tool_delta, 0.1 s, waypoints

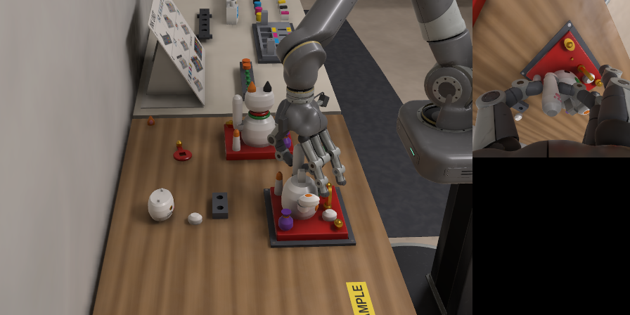R 142 805 1197, 3 100 -4, 71 -5 -70, 24, tips 0 -26 155, 30 97 176, 0 21 158, -30 96 176. Base. Camera 904, 0 54 84, 100 0 0

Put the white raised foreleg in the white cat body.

R500501480501500501528t500488504i500518490m500516504r500521488 B500500500
